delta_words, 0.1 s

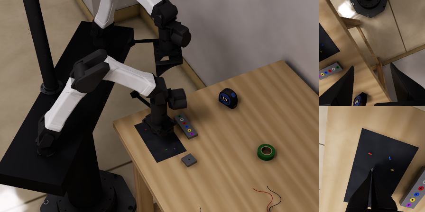R -62 1467 1293, 0 100 0, 78 0 62, 2. L -42 1356 1515, 4 100 0, -8 1 100, 75. Camera 1497, -2 72 69, 100 3 0

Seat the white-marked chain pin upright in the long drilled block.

R right 12 up 7 away 8 tipnear 4 ccw 5 tipright 4 close 2 L right 0
